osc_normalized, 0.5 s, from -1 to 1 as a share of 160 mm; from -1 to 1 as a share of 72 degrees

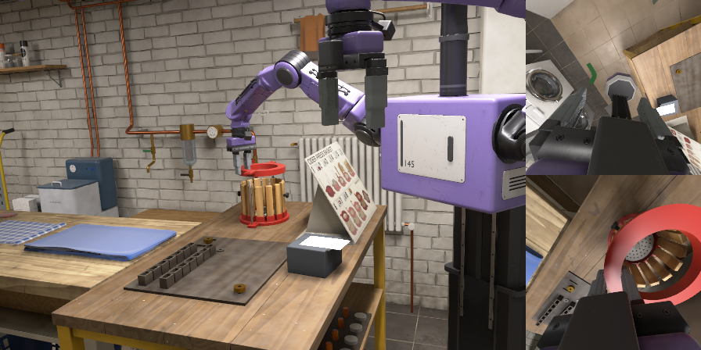R 254 -735 195, 0 1 -100, -100 -1 0, 28. L 537 209 436, 0 0 -100, 0 -100 0, 94. Base. Camera 1006 772 494, -48 -86 -19, -87 49 -6

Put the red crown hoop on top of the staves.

[0.000, 0.010, -0.077, -0.005, 0.001, -0.007, 1.00, 0.000, 0.000, 0.000, 0.000, 0.000, 0.000, -1.00, 0.000, 0.000, 0.000]
